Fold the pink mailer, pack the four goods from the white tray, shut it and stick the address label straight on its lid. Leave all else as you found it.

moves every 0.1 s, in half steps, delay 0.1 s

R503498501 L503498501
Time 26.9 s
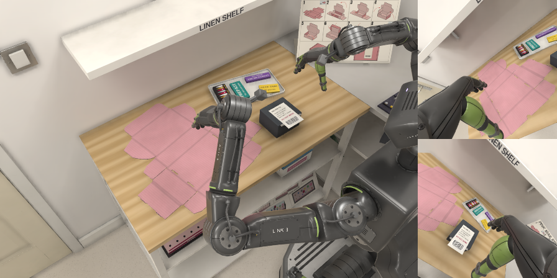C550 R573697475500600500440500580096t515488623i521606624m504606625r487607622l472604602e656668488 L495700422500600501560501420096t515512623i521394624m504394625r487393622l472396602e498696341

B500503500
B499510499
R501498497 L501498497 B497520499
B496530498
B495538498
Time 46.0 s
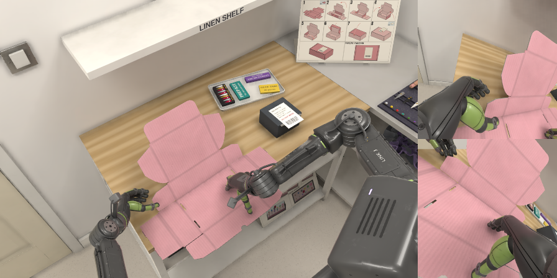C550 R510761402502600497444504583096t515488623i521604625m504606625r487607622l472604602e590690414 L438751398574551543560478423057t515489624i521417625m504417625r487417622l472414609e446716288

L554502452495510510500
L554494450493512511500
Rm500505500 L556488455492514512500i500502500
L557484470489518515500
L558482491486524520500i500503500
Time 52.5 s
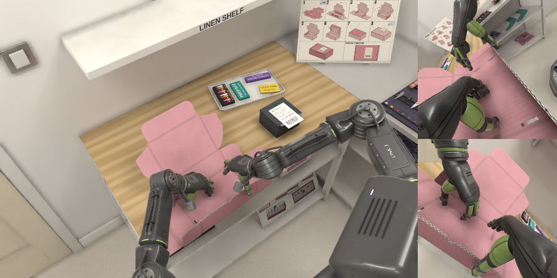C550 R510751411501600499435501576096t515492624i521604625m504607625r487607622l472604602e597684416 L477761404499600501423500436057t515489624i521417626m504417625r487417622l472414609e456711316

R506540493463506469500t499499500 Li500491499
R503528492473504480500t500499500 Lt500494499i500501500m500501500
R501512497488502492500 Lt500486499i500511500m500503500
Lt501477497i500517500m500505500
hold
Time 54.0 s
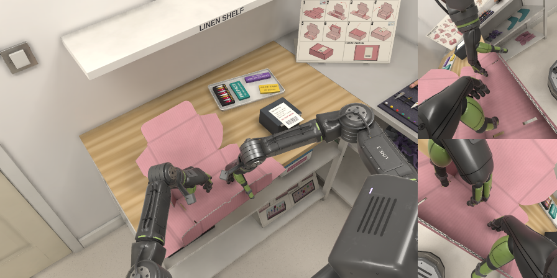C550 R511757410519595475442531575096t515487623i521604625m504604626r487607622l472604602e591686415 L476753403498600498425497434057t515489624i521417626m504417625r487417622l473415609e454707316

hold
Rm500503499
hold
R505508496497500497500 L495476491505486496500
R508516493494500496500t501500500m500502499 L481432477513456489500
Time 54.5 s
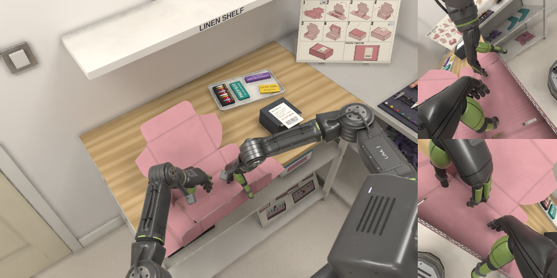C550 R511757410519595475442531575096t515489623i521604625m504607626r487607622l472604602e591686415 L477752403498600499425498434057t515489624i521417626m504417625r487417622l473415609e454707316

R509522490492500495500 L471416458520432486500
R509522490 L475440439527424487500
L484472431532430488500
R508522493m500500502 L493486430533440492500
Rm501499502 L502488431534446494500
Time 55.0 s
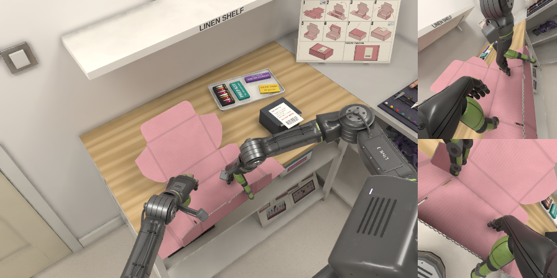C550 R511757410519595475442532575096t516488623i521604625m504609624r487607622l472604602e591686415 L471738389503597524476524406057t515489624i521417625m504417625r487417622l473415609e442705287

Rt500501500 L505490430535448495500e513544399
Rt500501500m501499502 L504492432533450498500
Rm501499503 L502494433532450501500
Rm501498503 L503514439531450503500
L504542449528452506500
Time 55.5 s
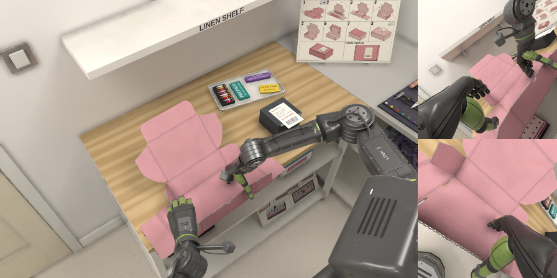C550 R511757410519595475442531575096t516488623i521604625m504608624r487607622l472604602e591687415 L472736372488585551519553417057t515489624i521417625m504417625r487417622l473415609e446715261

Rm501498503 L502556461523456509500
L491552493513474506500
Rt499502501m501497503 L478542527503496503500
L468526557498512501500
R508524493491500493500t500503500 L468508574495522498500e479482540
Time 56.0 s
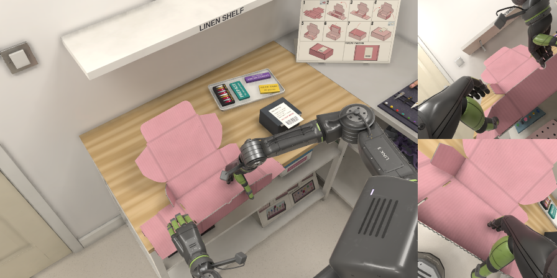C550 R511757410518595476442531575096t515487623i521604625m504608625r487607622l472604602e591686415 L469747370473576559533565431057t515489624i521417625m504417625r487417622l473415609e455730255

Rt500504501 L484498583488524496500e472476562
Rm502497502 L506494583481524494500
Rm502497502 L531496582471526492500
Rt501503500 L550498575462526489500t501497501
Rm502496501 L564500557456526491500
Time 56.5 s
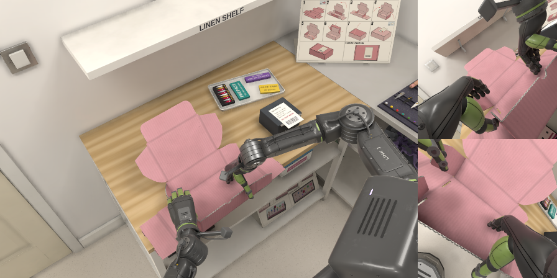C550 R511757410519595476442530576096t515488623i521604625m503607626r487607622l472604602e591686415 L470748390489587548518549415060t513493624i521417625m504417625r487417622l473415609e449724273

Rt501504501 L574504538454526492500t505494501
Rt501504501 L584506519455528494500t513488502
Rm505496502 L577510501456524497500t511489501
Rt501503501 L546508491471516498500t507494500
Rm504497502 L512494491493502498500t505497500e497484508
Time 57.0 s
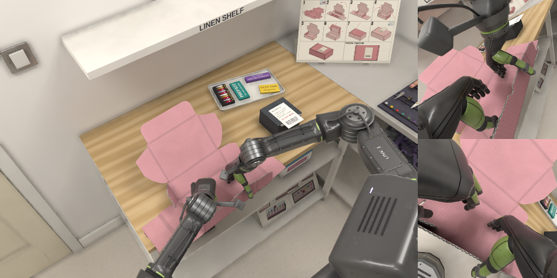C550 R511757410519595475443531576096t516491623i521604625m503606625r487607622l472604602e591686415 L488750395500599511498511401053t515485625i521417625m504417625r487417622l473415609e448714299

L472452487516482498500t504501500e485484472
L440414478530462495500t503504500
Rt500503500 L415434447523446481500t500505500
Rt500502500 L405476412509438467500t497505500
L402502383500436455500t496504500
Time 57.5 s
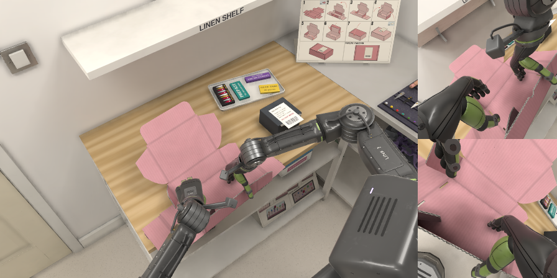C550 R511757410519595475443531576096t516491623i521604625m504606625r487607622l472604602e591686415 L476738387505597525528522407054t519486625i521417625m504417625r487417622l473415609e444711289

Rt499501500 L406512367497440448500t496502500e494464333
Rm504498503 L416528363500448444500e511442327
L427546369505456445500e528428333
L437572374510462441500
Rm504498502 L446584386515466443500
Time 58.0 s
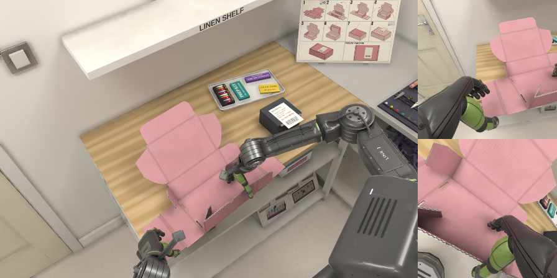C550 R511757410519595476443531576096t515491623i521604625m504606625r487607622l472604602e591686415 L455745353537585536573497432057t515489625i521417625m504417625r487417622l473415609e446700247

L466556427512478463500
L487518477
hold
Rm505497502 L502498506
hold
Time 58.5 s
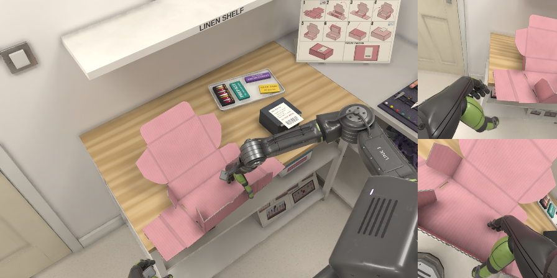C550 R511757410519595476443531576096t515491623i521604625m504606625r487607622l472604602e591686415 L449754341549573548580484442057t515489625i521417625m504417625r487417622l473415609e451689233

R507522489t501501501
hold
L501500504
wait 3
Rm505497501
hold
hold
Rt500503500 L507512502501492497500
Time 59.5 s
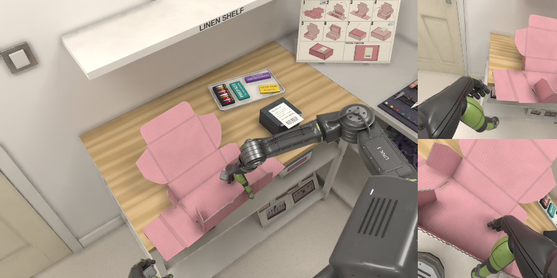C550 R511757410519595476443531576096t516489623i521604625m504607625r487607622l472604602e591686415 L450755341549573547580484441057t515489625i521417625m504417625r487417622l473415609e451689233

Rm505496502 L517532504505482496500
L526544505506478493500
L527548509506480493500
L528558517505488496500
Rm504496503 L530558529
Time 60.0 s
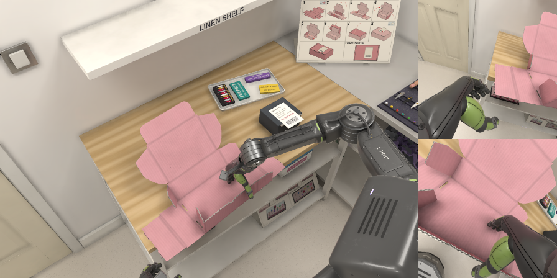C550 R511757410519595476443531576096t516491623i521604625m504607625r487607622l472604602e591686415 L455764343545569557586483453057t515489625i521417625m504417625r487417622l473415609e450694235

L538542543500498500500
L538506543
Rm504496502 L521458528
L508424516501508504500
L505414513507526512500
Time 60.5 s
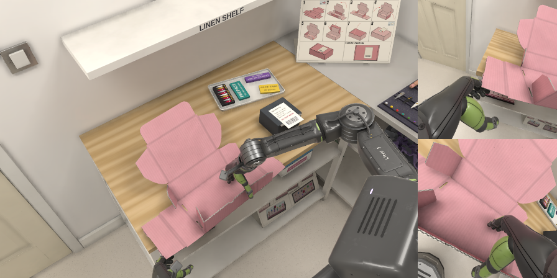C550 R511757410519595476443531576096t516491623i521604625m504606625r487607622l472604602e591686415 L462766351545568558587483453057t515489625i521417625m504417625r487417622l473415609e449705242

L504428516509538518500
L502450516510542522500e494470502
L500466517510542522500
L500472517510542522500
R507522489 L500478517509542524500
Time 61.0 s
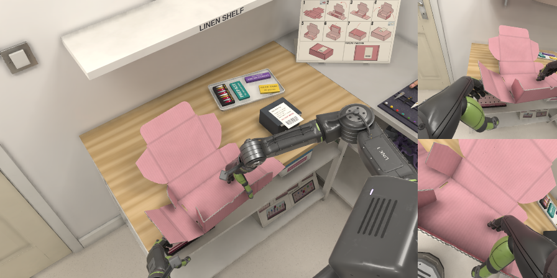C550 R511757410519595476443531576096t516491623i521604625m504606625r487607622l472604602e591686415 L463751354550572547567502426057t515489625i521418626m504417625r487417622l473415609e447697241

Rt499501500 L498482518508540527500
L498484518508540527500i500499500
L501484519510540526500
L500484523511544528500e493520522
L500484528514548531500e494536530
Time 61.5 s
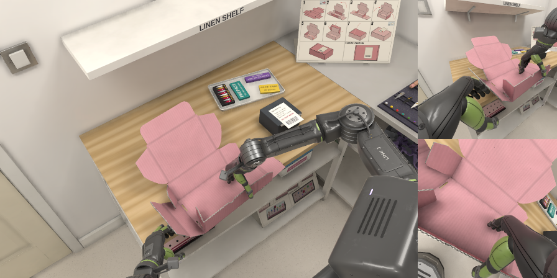C550 R511757410519595476443531576096t515491622i521604625m504606625r487607622l472604602e591686415 L462747358547581536533521408056t515489625i521418626m504417625r487417622l473415609e445696245

L499484532518552532500e496548536
L501482542527556532500
L503484552535562531500
L504488561543566529500
L508496572549564522500i501498500
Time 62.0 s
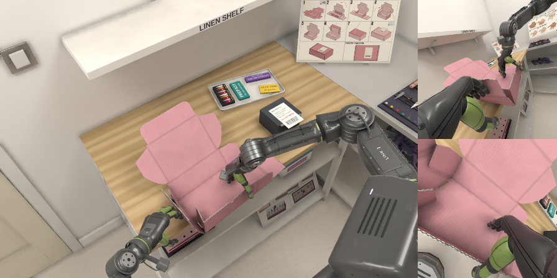C550 R511757410519595476443531576096t515491622i521604625m504606625r487607622l472604602e591686415 L462742369540585534475545414056t515489625i521418625m504417625r487417622l473415609e444709257

L514504582551560511500
L522512579544548503500i500497499
L528520562526528496500
L528526541511512496500
L527530526i500495501
